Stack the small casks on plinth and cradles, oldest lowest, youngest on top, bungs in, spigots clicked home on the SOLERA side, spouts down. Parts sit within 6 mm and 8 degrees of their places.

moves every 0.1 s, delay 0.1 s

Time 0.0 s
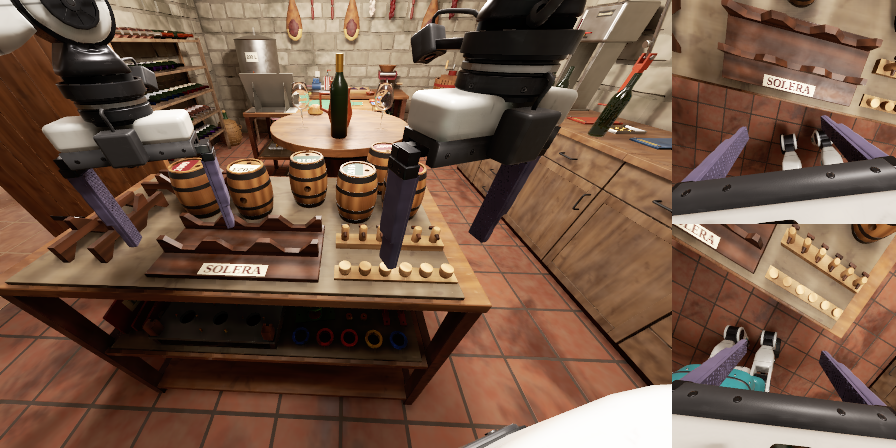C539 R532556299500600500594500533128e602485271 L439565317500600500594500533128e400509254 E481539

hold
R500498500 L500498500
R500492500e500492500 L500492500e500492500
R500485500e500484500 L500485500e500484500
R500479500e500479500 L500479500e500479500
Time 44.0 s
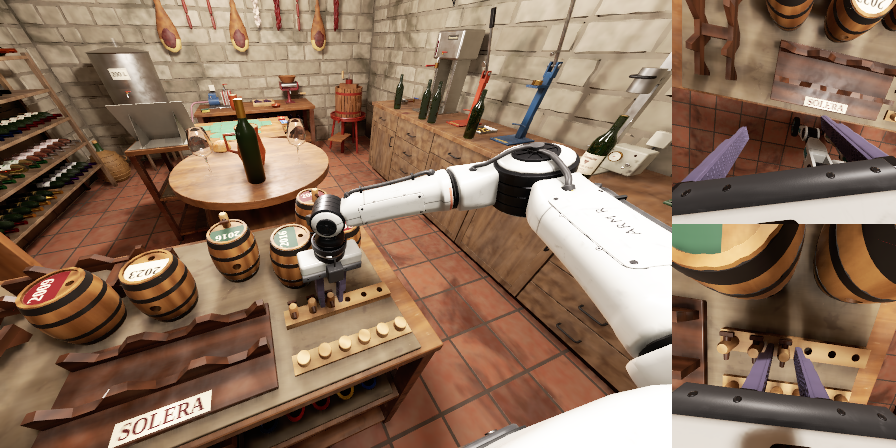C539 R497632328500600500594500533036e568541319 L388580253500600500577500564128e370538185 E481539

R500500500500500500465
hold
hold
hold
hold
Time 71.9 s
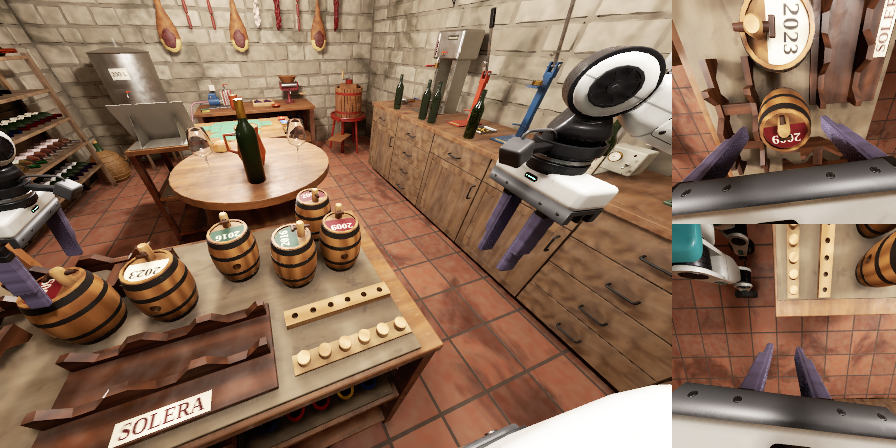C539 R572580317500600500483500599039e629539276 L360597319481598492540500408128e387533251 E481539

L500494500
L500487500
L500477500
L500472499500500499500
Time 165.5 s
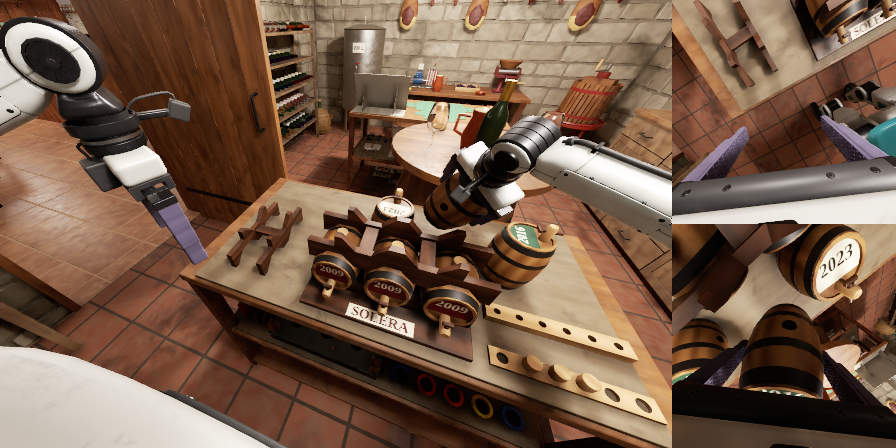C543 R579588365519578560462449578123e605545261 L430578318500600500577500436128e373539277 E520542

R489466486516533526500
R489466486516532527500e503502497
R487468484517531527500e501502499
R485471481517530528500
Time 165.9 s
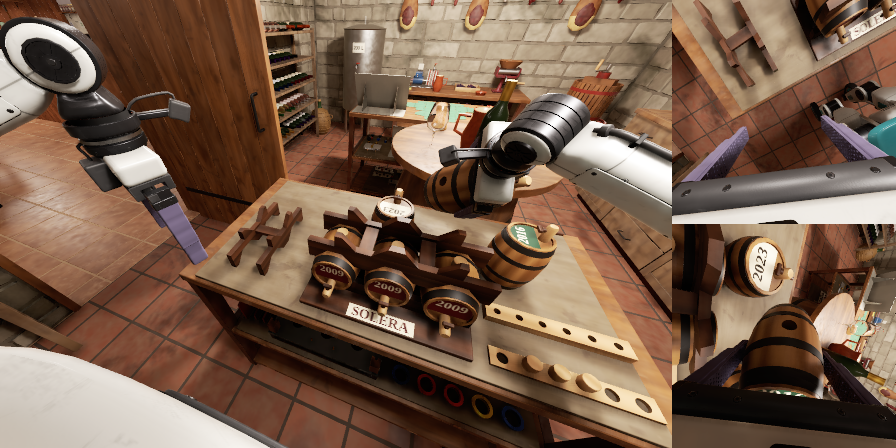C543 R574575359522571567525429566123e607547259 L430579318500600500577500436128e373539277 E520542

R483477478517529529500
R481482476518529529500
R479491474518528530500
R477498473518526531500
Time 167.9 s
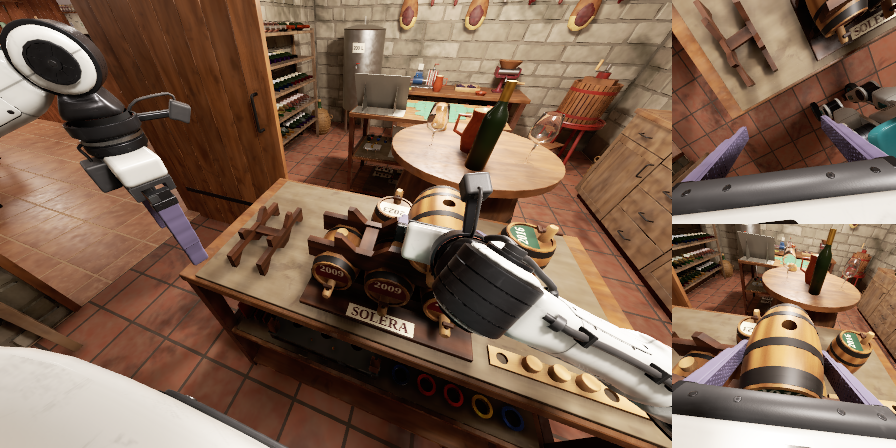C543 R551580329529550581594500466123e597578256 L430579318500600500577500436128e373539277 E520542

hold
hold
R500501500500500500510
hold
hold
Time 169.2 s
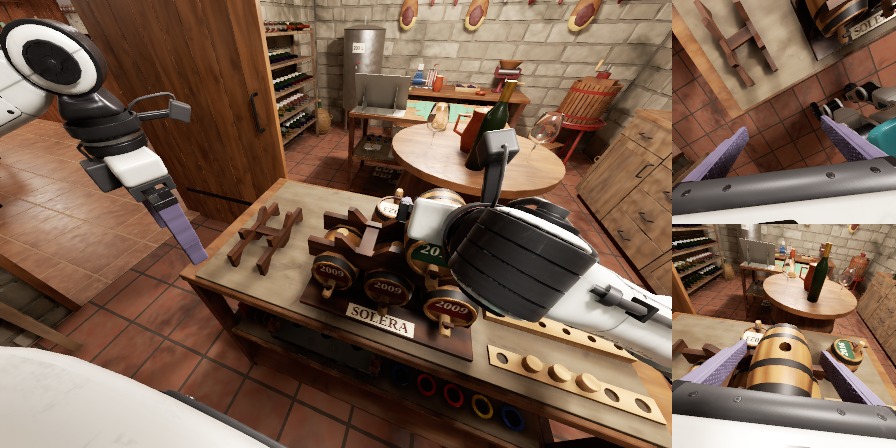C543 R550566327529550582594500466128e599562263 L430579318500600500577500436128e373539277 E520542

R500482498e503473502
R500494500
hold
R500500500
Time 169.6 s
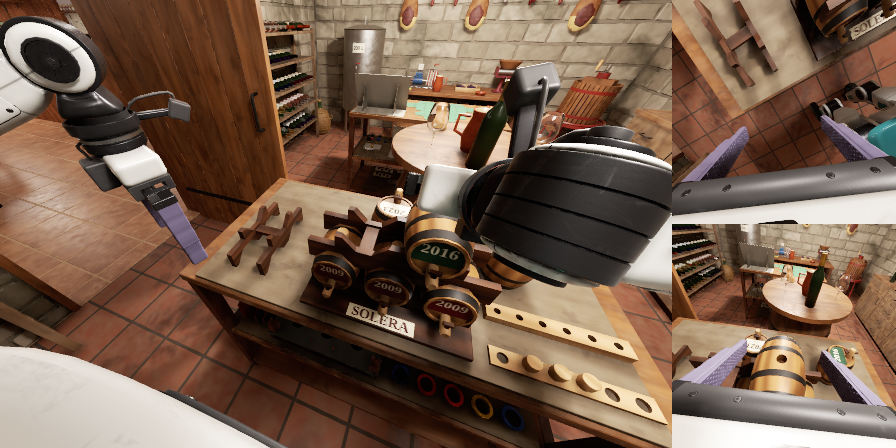C543 R550557326529550582594500466128e601548264 L430578318500600500577500436128e373539277 E520542

R501498500499500500460
R504487500498500499460e501487500
R511480501497501499460e509473496
R529497501492502497500e525468481
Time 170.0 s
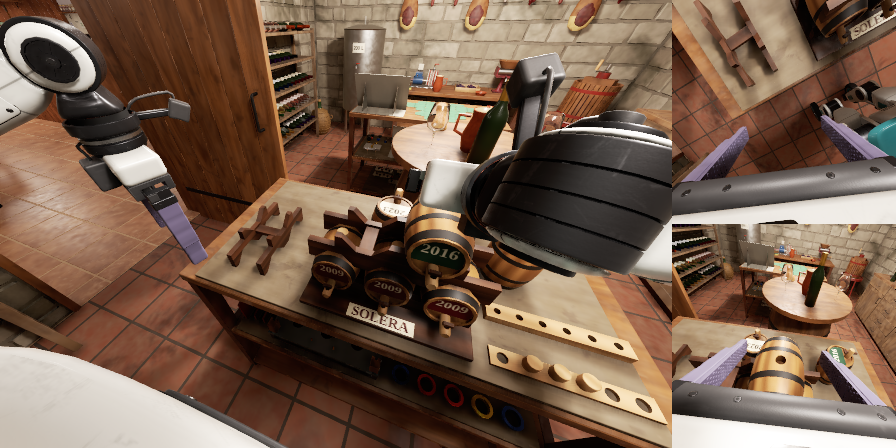C543 R551554326530551581594499466128e601546264 L430578318500600500577500436128e373539277 E520542

R547519500487502496460e537470466
R555532496486502497460e537479460
R552536492486502498460e532496463
R549538488486501500477e526510466
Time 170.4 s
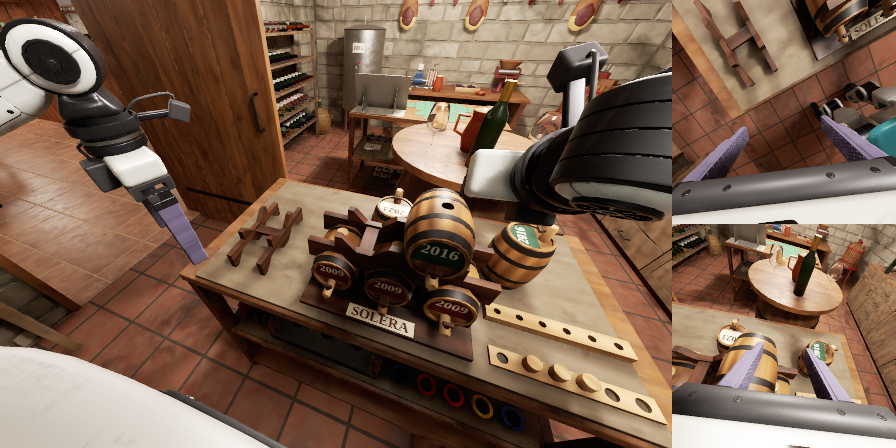C543 R566558326534560573593491464072e614534252 L430579318500600500577500436128e373539277 E520542

R548540485485501501500e523513466
R546540481486501502500
R544540478487501503500
R541540475488501504500
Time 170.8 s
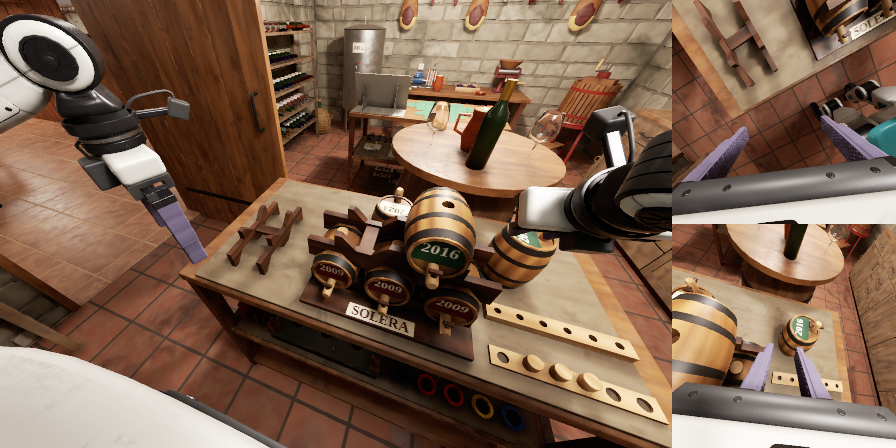C543 R587574321535574558592483465038e625538237 L430578318500600500577500436128e373539278 E520542

R539541472488501505500
R536541469489501506500
R533541466490501507500
R530541463491501508500
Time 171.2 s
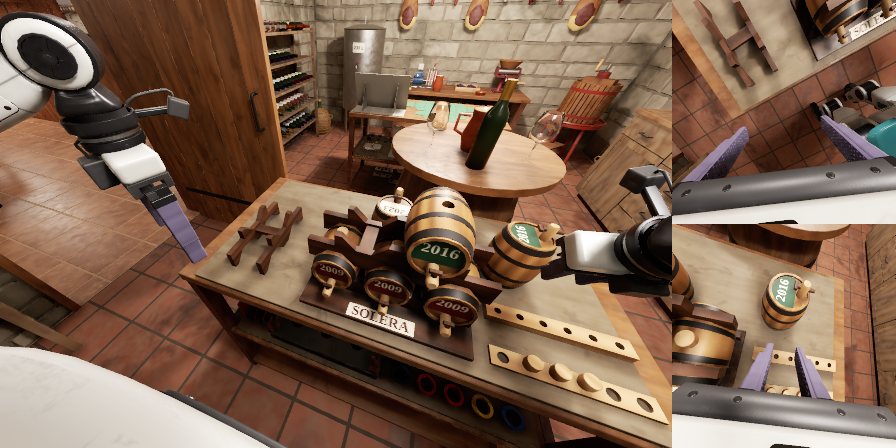C543 R607594307529586541593484468038e631544219 L430578318500600500577500436128e373539278 E520542

R526540461492501508500
R522540459493501509500
R519539459494502510500
R514533463495502509500
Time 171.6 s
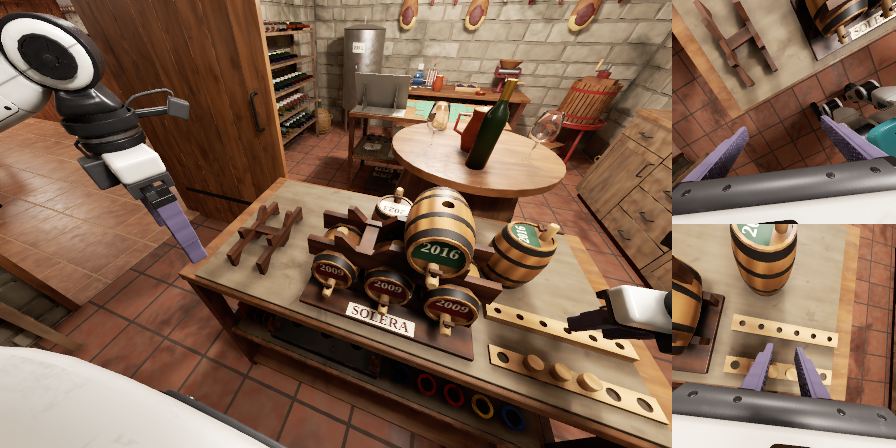C543 R619612290518594529594492468038e633547200 L430578318500600500577500436128e373539278 E520542

R509525471497501507500
R504514484
hold
R500500500
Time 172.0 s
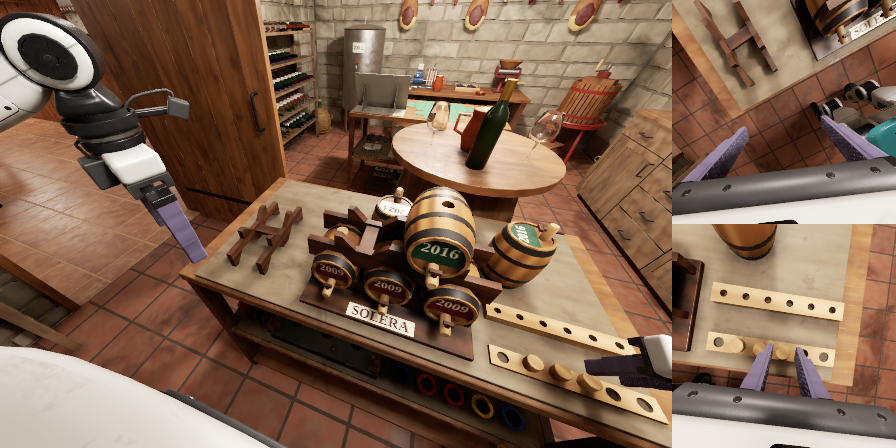C543 R623623278509596525594500467038e632546189 L430578318500600500577500436128e373539278 E520542

hold
hold
hold
R500508500
R499516500
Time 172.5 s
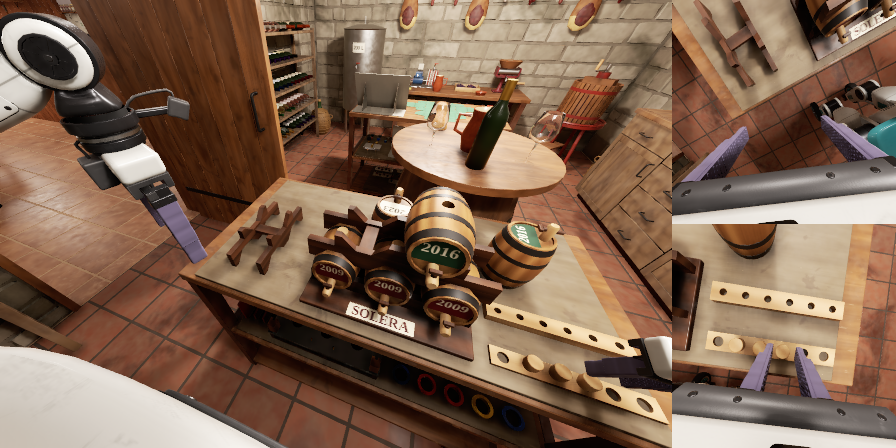C543 R623624278509596525594500467038e632546189 L430578318500600500577500436128e373539278 E520542

R499519500
R500518500500500501500
R501515500
R500511499
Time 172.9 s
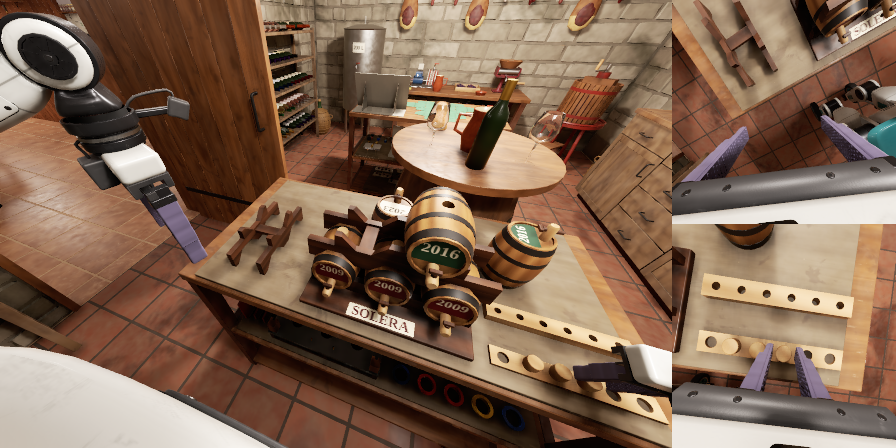C543 R623632278508597525594500467038e632548190 L430578318500600500577500436128e373539278 E520542

R499506500
hold
R500500500
hold
R500500500500500500462
R500500500
hold
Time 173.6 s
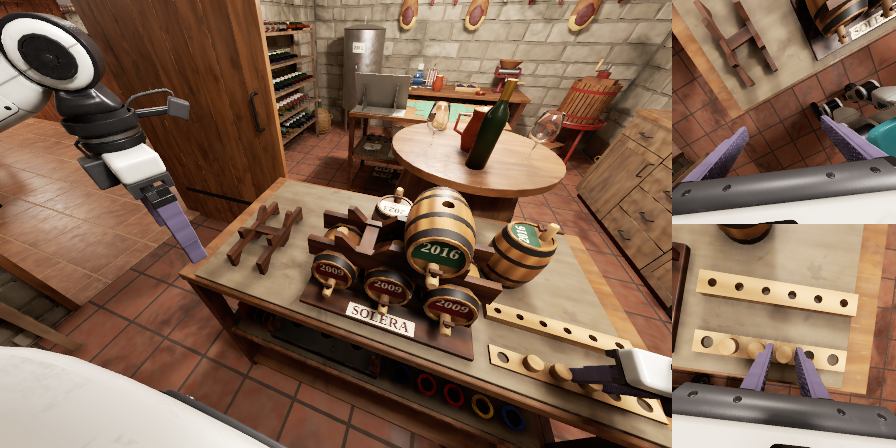C543 R623634278508597525594501467038e632548191 L430578318500600500577500436128e373539278 E520542

hold
hold
hold
R500498500
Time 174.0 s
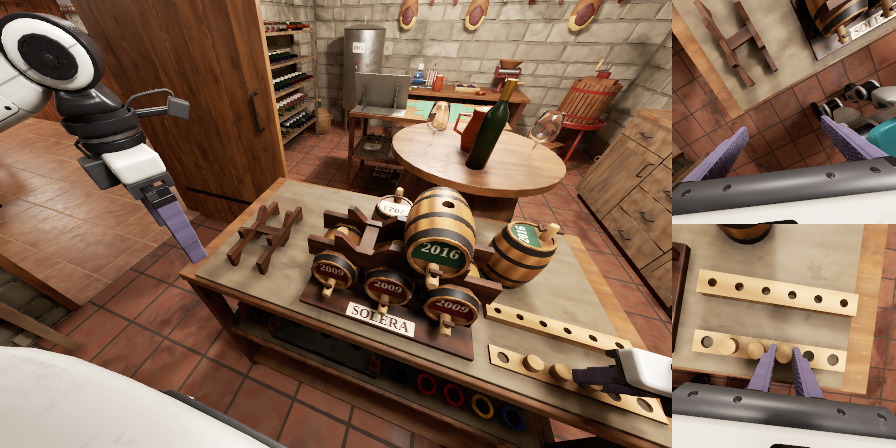C543 R623634278508597525594501467027e632548191 L430578318500600500577500436128e373539278 E520542

R500492500
R500483500
R496471503
R491461507e501492504
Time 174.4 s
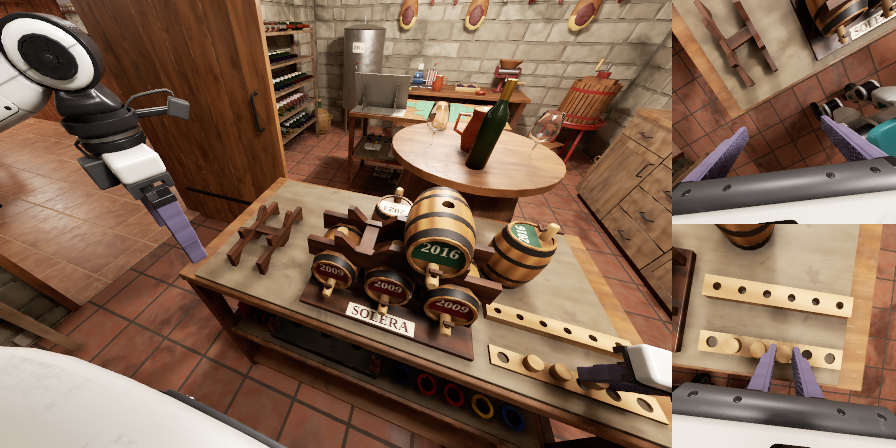C543 R623629278508597525594501467027e632547190 L430578318500600500577500436128e373539278 E520542

R483454512e502492514
R476450518
R473449520
R472449521
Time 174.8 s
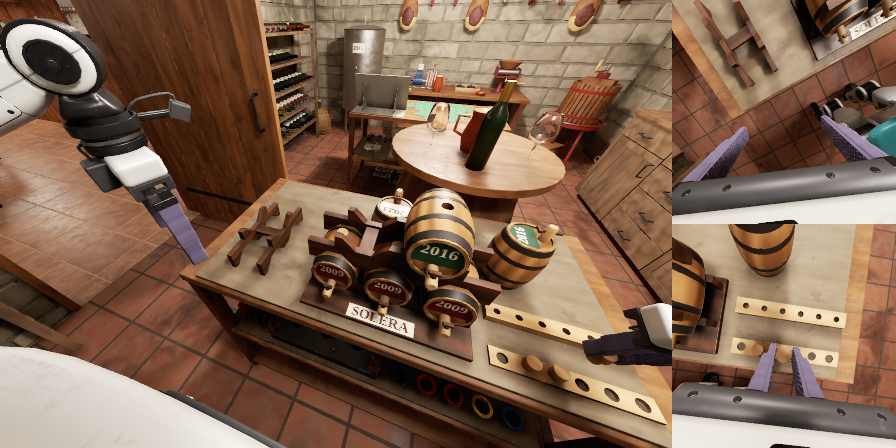C543 R616612283508596525594501467027e633545195 L430579318500600500577500436128e373539277 E520542

R472449521
R473448520
R473448520
R472449520e491480543
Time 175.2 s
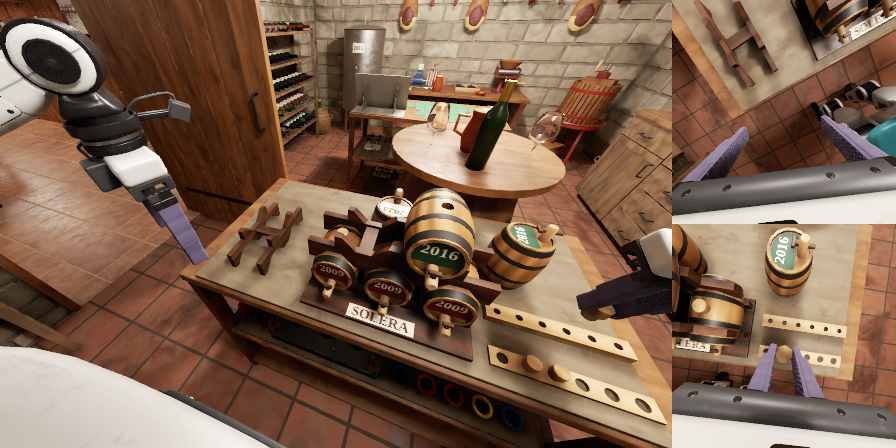C543 R604589292508597525594500467027e633542211 L430579318500600500577500436128e373539277 E520542

R471450522e487476544
R469453523e482469543
R463460527e478463539
R458468531e473462538
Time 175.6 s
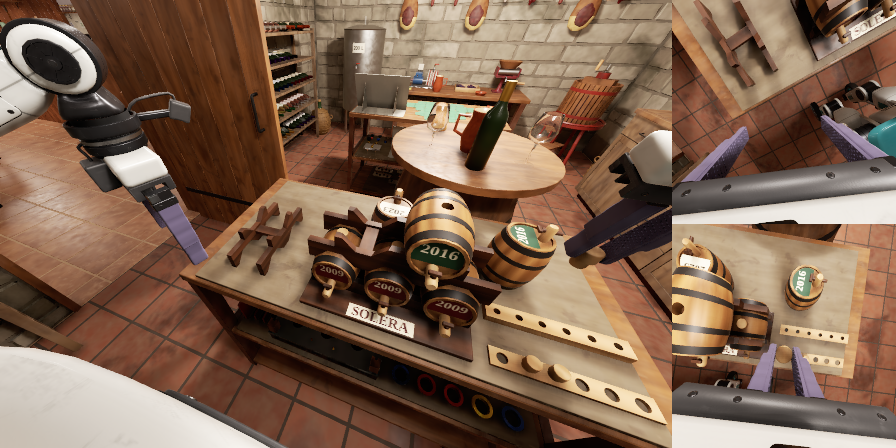C543 R589564303508597524594500467027e627532230 L430579318500600500577500436128e373539277 E520542

R454479534e469472540
R452488536501500500500e465481541
R451494536e462488540
R451495535e459490537
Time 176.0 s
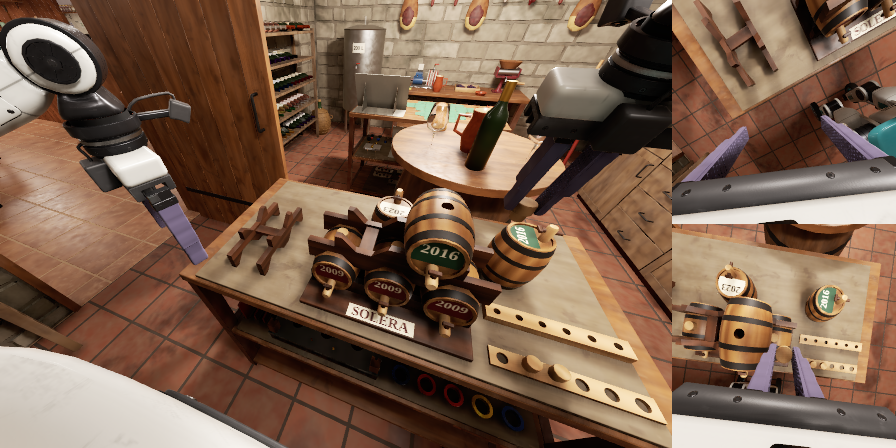C543 R571556316509597524594500466027e613518248 L430579318500600500577500436128e373539277 E520542

R458497531e463492529
R468498524
R483499514
hold
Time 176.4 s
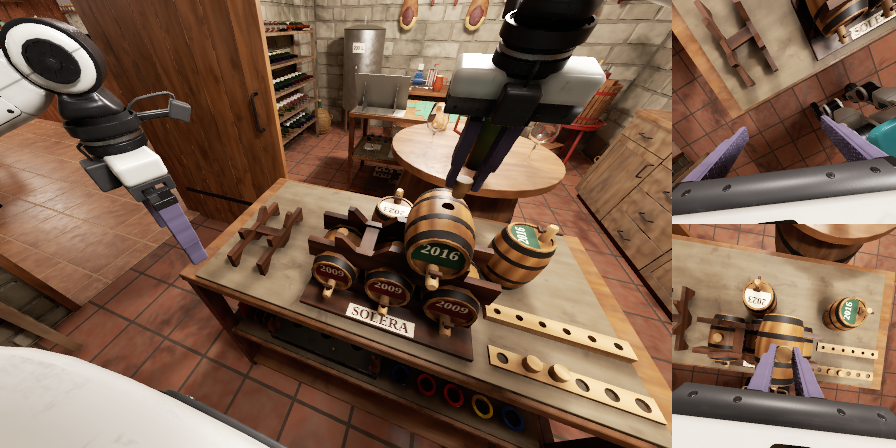C543 R552555329509597524594500466027e597515262 L430579318500600500577500436128e373539277 E520542

R500500500
hold
R500501500
R500506499
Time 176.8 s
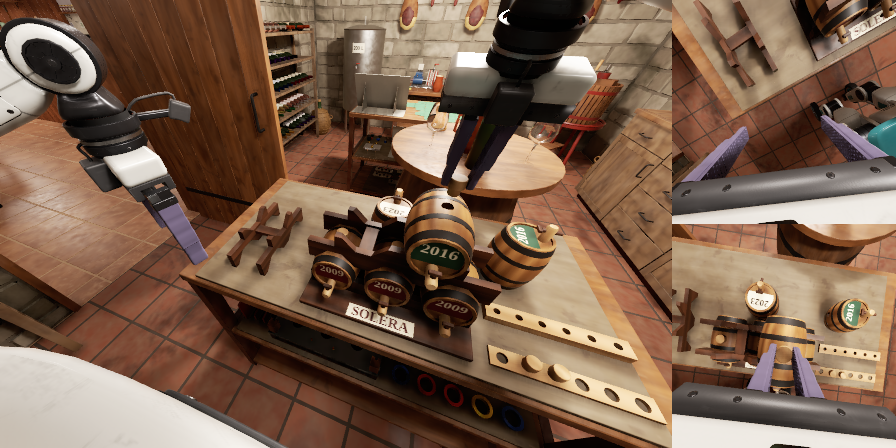C543 R551555330508597525594500466027e595515262 L430579318500600500577500436128e373539277 E520542

R500512497
R500514497
R500513499
R500511500
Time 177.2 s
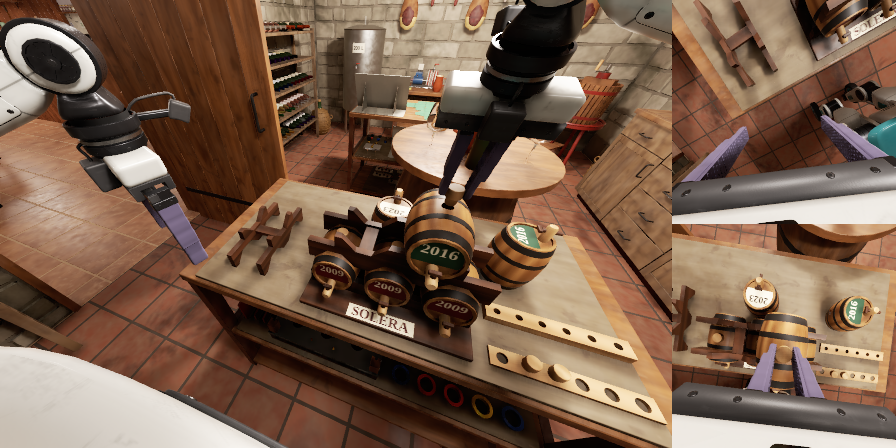C543 R551559329508597525594500467027e597517262 L430579318500600500577500436128e373539277 E520542

R500511500
R500511500
R500509500
R500505500
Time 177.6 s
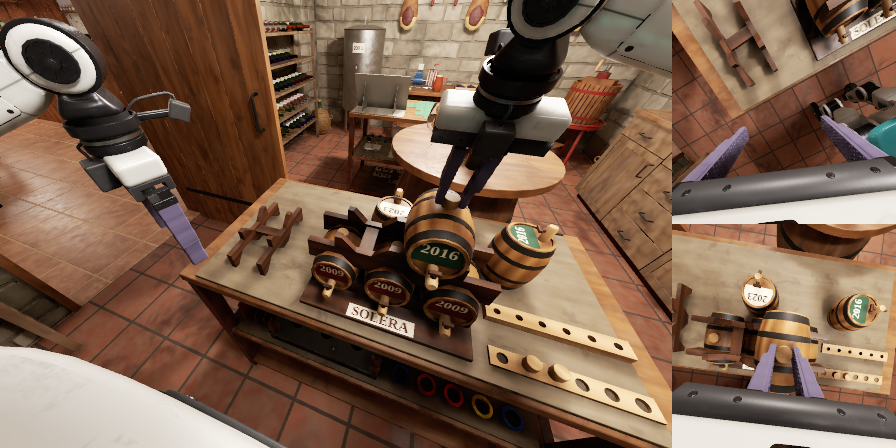C543 R551564329508597525594500466027e598519262 L430579318500600500577500436128e373539277 E520542

hold
hold
R500501500500500500540
R500501500500500500540
R500501500500500500540
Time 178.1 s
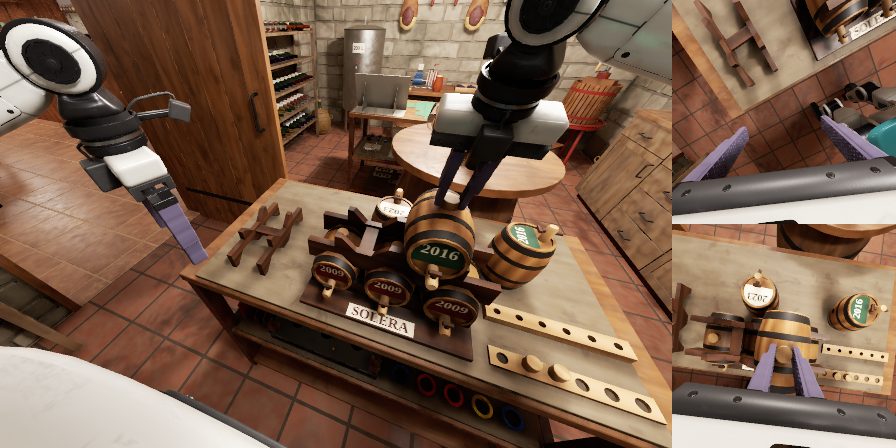C543 R551565329508596525594500467027e598520263 L430579318500600500577500436128e373539277 E520542

R500501500500500500540
R500500500500500500540
R500500500500501500540
R500500500500501500540
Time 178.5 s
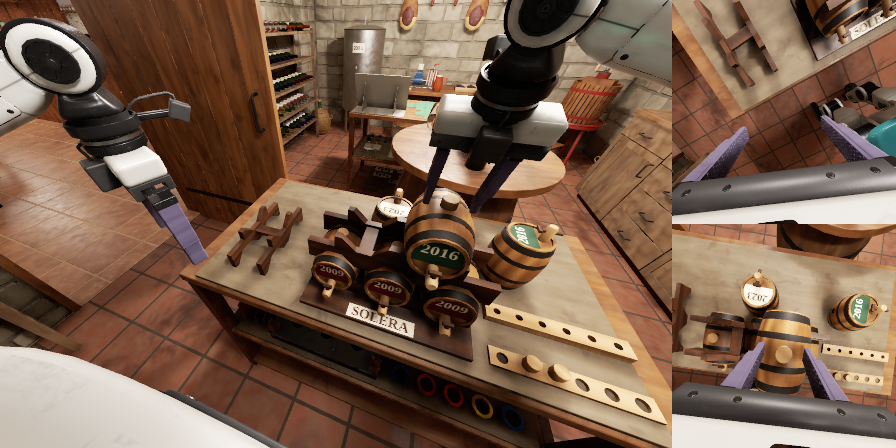C543 R551565329508596525594500466069e598520263 L430579318500600500577500436128e373539277 E520542

R500500500500500500540
R500500500500500500527
hold
hold
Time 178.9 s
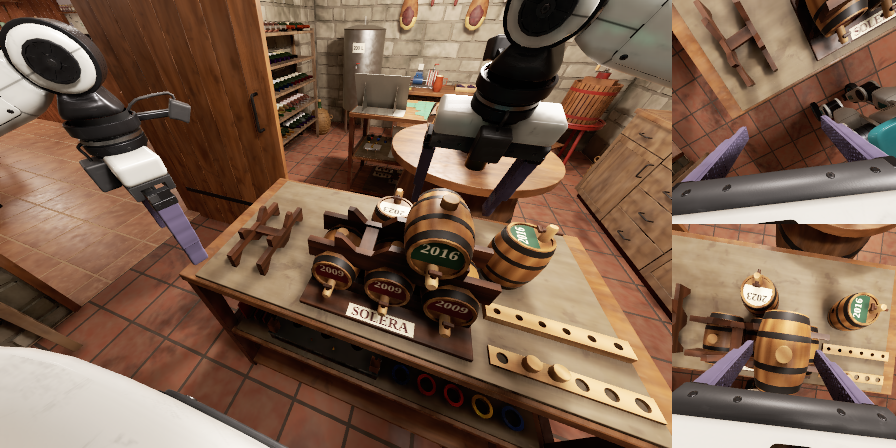C543 R551565329509596525594500466108e598520263 L430579318500600500577500436128e373539277 E520542

hold
hold
hold
R500495500
R500487500
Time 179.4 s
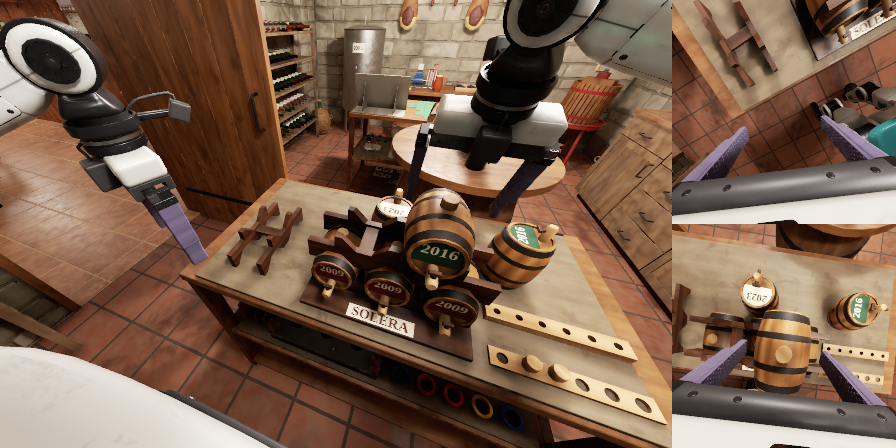C543 R551565329509596525594500466128e598520263 L430579318500600500577500436128e373539277 E520542

R504477501500498499500
R511467503499495497500
R524466508496486493500
R540474513492472487500e491483498
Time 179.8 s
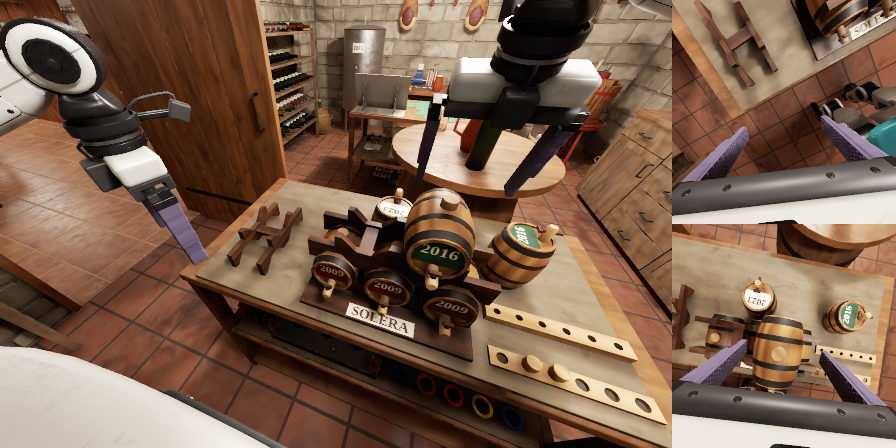C543 R555553330510596524596497472128e596516262 L430579318500600500577500436128e373539277 E520542

R550489516489462482500e492484497
R553506516487458481500e494492500
R548523514485456481500e497505505
R538539511482456481500e498515508
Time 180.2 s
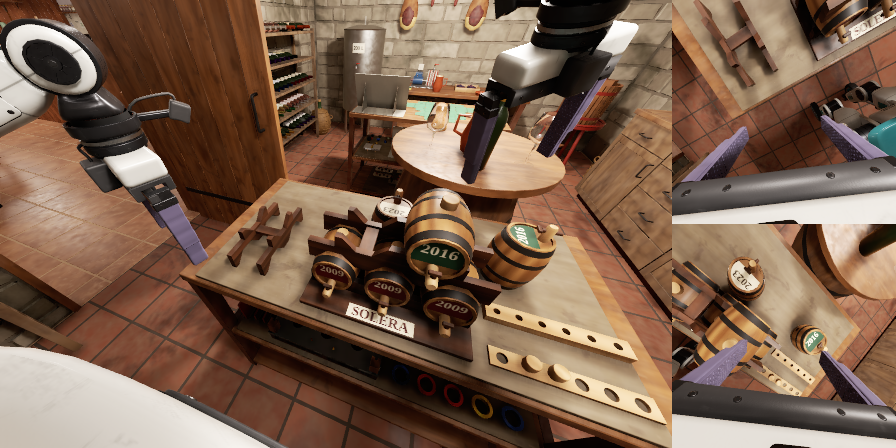C543 R573550336521596517594476522128e593510262 L430579318500600500577500436128e373539277 E520542

R530549509480457482500e498521510
R527552508479457484500e498522511
R527552507477458486500e496522510
R527552507475459487500
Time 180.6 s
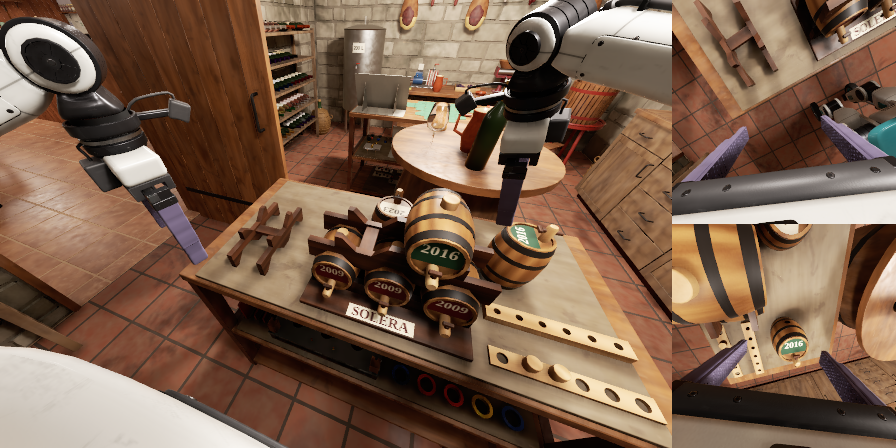C543 R589572340539592507544475586128e592518266 L430578318500600500577500436128e373539277 E520542

R524548507478465489500
R520542506485477493500
R515530504492488497500
R507515503497495499500
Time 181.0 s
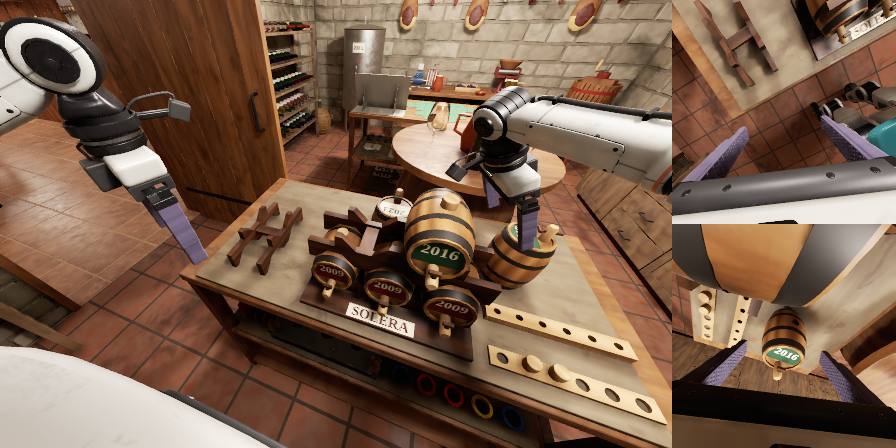C543 R599590343549587501503498600128e588529270 L430578318500600500577500436128e373539277 E520542

hold
hold
hold
R507510500
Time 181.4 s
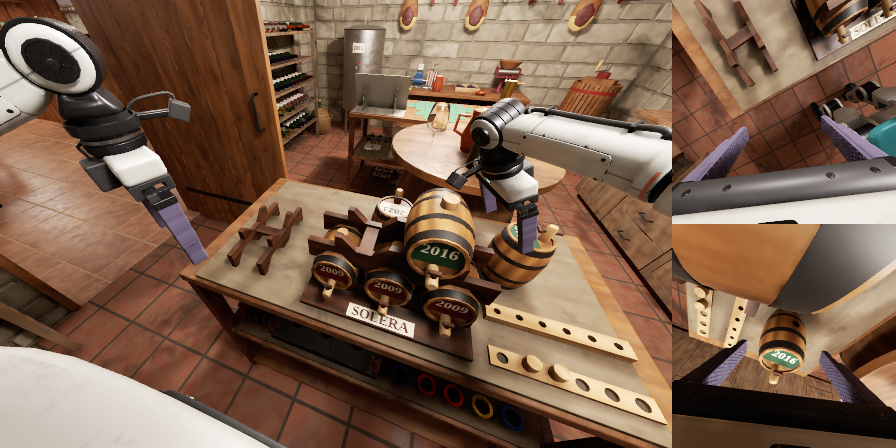C543 R600594343550587500498501600128e588531271 L430578318500600500577500436128e373539277 E520542

R514521500
R518530500
R520532501
R520534500
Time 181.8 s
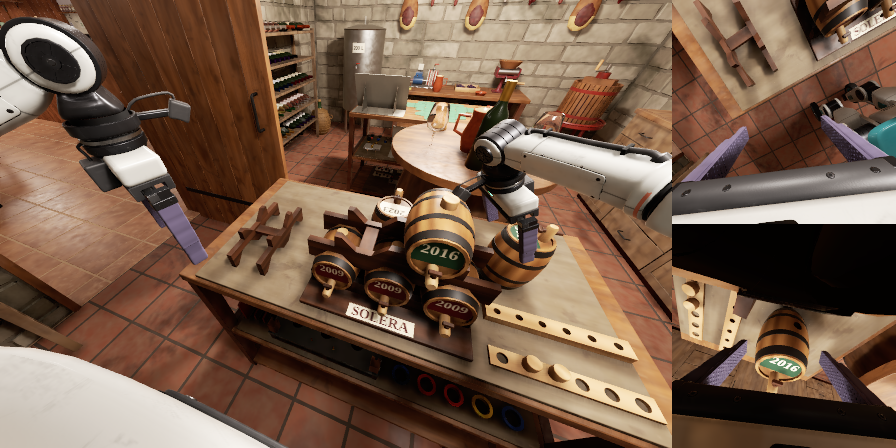C543 R606604343550587500498501600128e590535271 L430578318500600500577500436128e373539277 E520542

R519533500e503516499
R517529500e501513500
R513523500
R510517500
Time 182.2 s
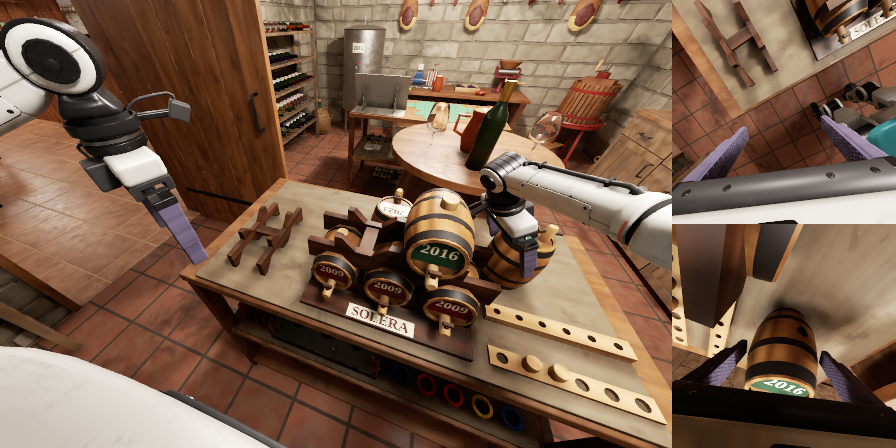C543 R614617343550587500498501600128e591543271 L430579318500600500577500436128e373539277 E520542

R507512500
R503506501
hold
R500500500
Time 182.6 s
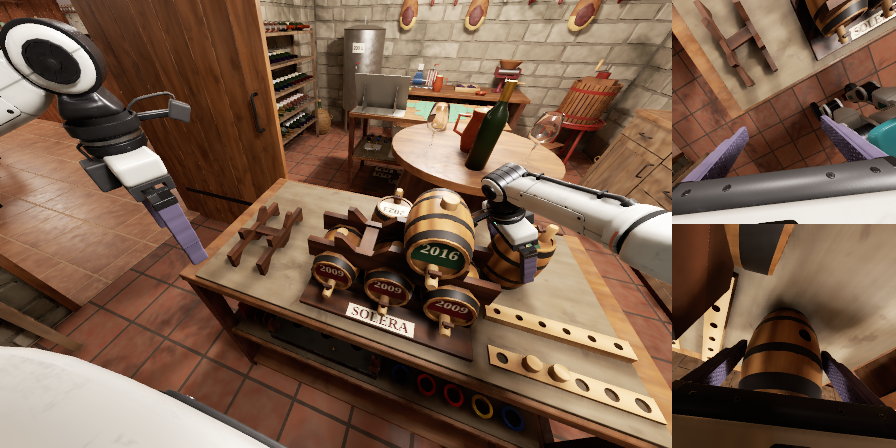C543 R617622344550587500498500600128e591546270 L430579318500600500577500436128e373539277 E520542

hold
hold
hold
R500500500500500500460
R500500500500500500460
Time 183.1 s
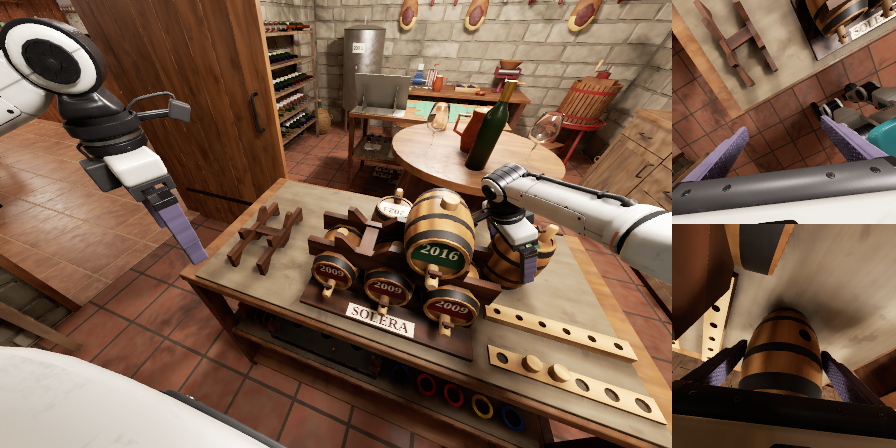C543 R617622344550587501498500600128e591546270 L430579318500600500577500436128e373539277 E520542

R500500500500500500460
R500500500500500500490
R500496500500500500490
R500489500500500500490
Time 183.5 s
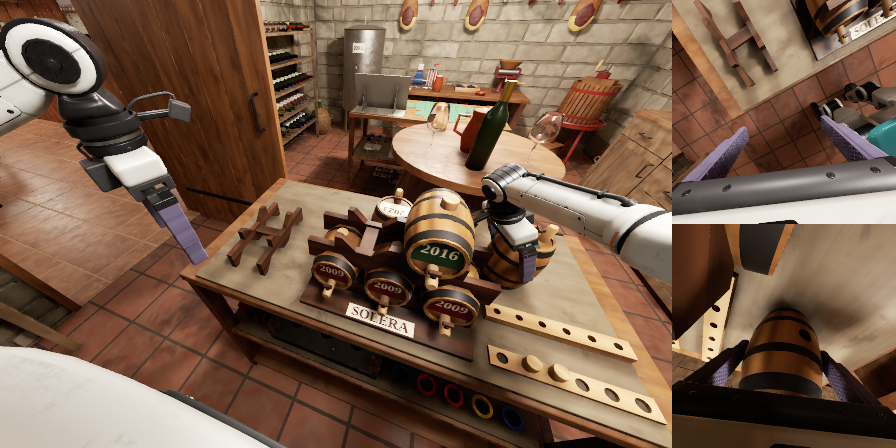C543 R617622344550587501498500600123e591546270 L430579318500600500577500436128e373539277 E520542

R498476500502501499500
R494463499503503499500
R487453498508508498500
R479449497516514497500e513467490
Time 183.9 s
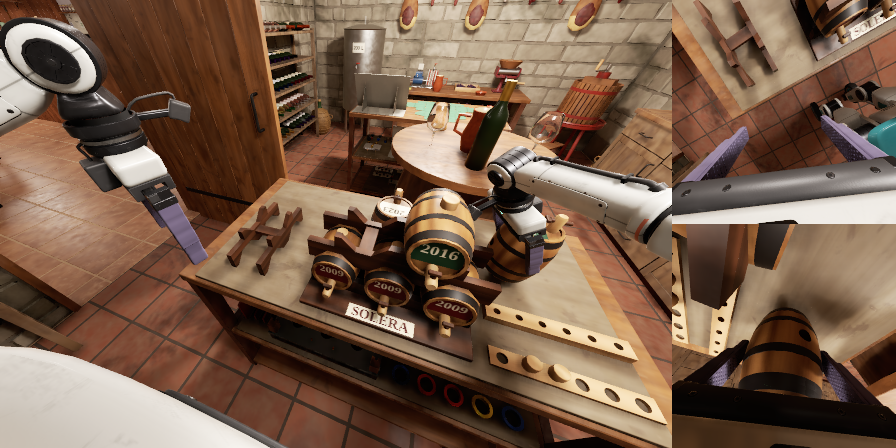C543 R616613343550587502500498600123e593541269 L430579318500600500577500436128e373539277 E520542

R476447496522519497500e514466486
R475446495526522499500e511471488
R474446496528523500500e507474489
R474447497529523501500e503476491
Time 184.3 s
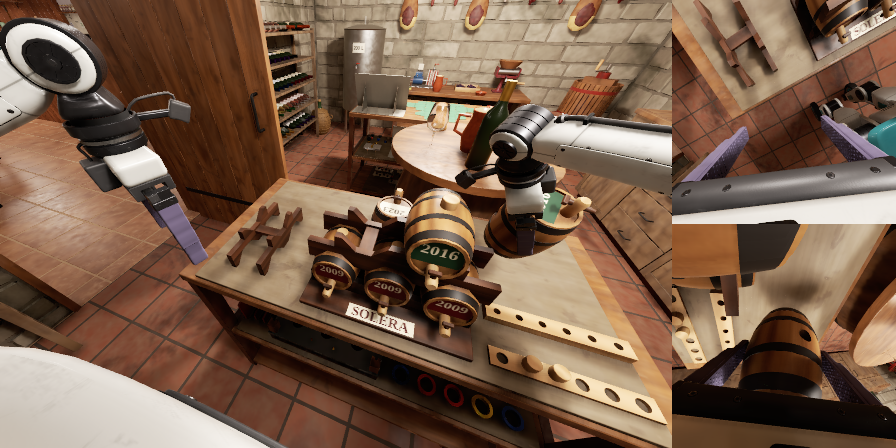C543 R606591342555582515525467591123e600528264 L430579318500600500577500436128e373539277 E520542

R474446497530522502500e500476492
R473446497531521503500
R473446496531520505500
R472447496531519507500
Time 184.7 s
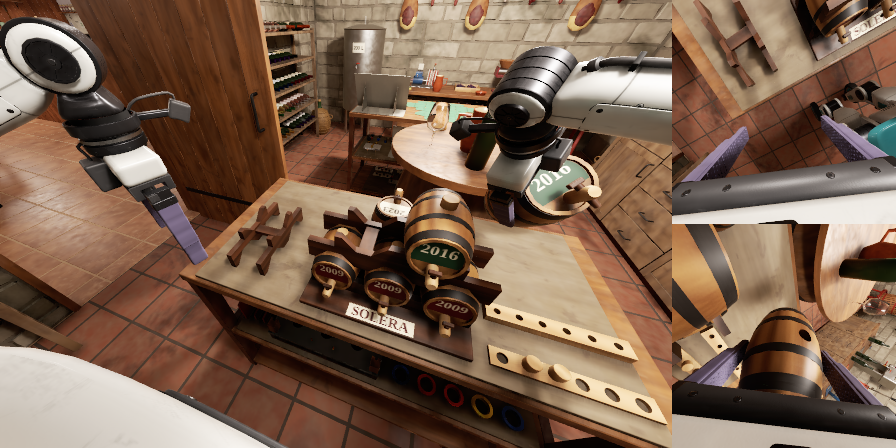C543 R594568340560574532552434554123e601518260 L430578318500600500577500436128e373539277 E520542

R468450495531518508500e489479498
R462454494531517509500e481468496
R455460493532516511500e475462494
R451468491532515512500e470464495
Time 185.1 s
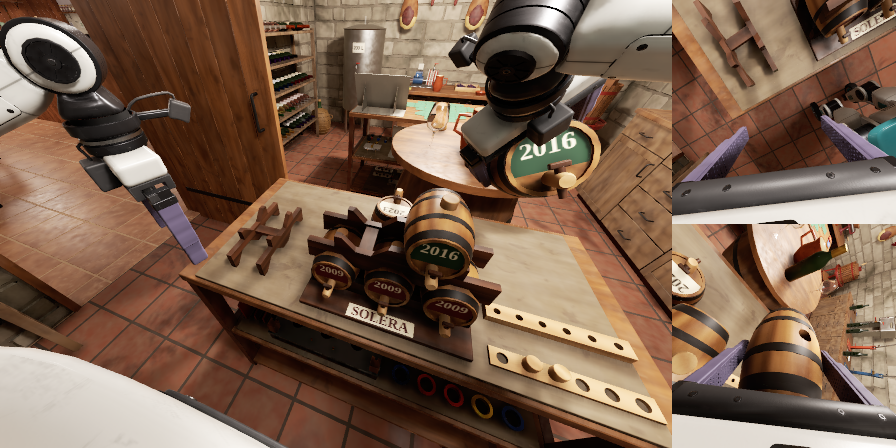C543 R580547338562562547569428503123e596508258 L430578318500600500577500436128e373539277 E520542

R449475490530513512500e464465494
R448479489527511512500e459467494
R451482489520507510500e460474494
R459486491511504506500e464480494
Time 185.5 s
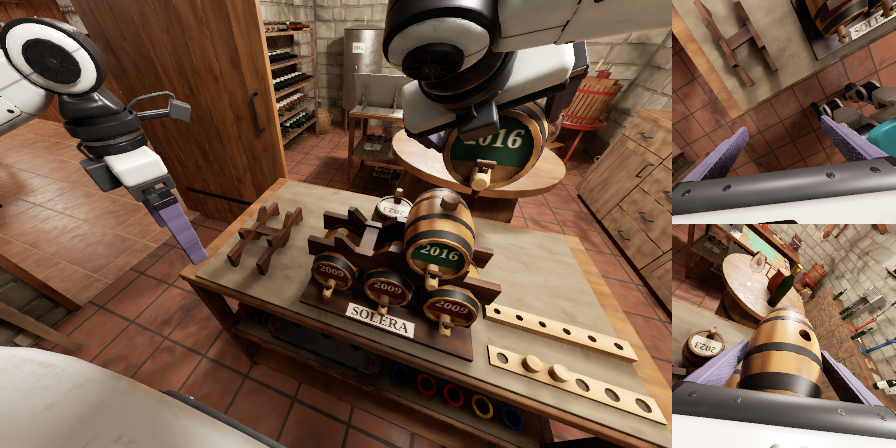C543 R556534333563548561577454457123e580492256 L430579318500600500577500436128e373539277 E520542

R474491494505502503500e475488496
R489495498
hold
hold
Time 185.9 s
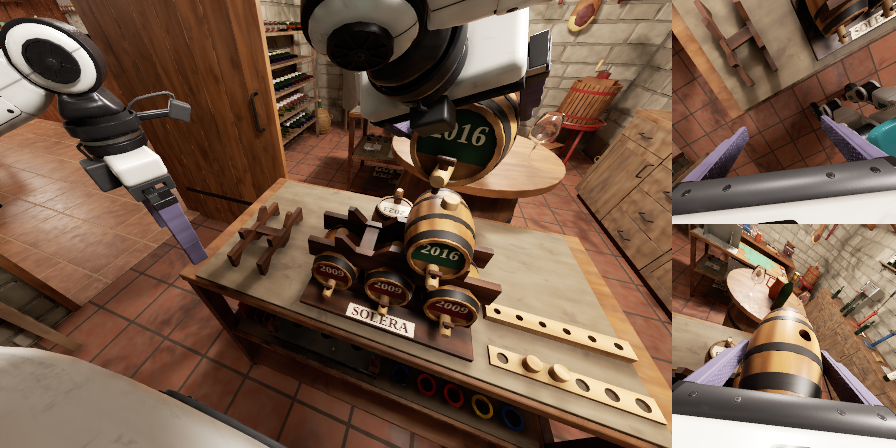C543 R546531331563547563578460452123e570487254 L430579318500600500577500436128e373539277 E520542

hold
R499499499501500499500 B500500505
R500499499 B501500519
B502500537
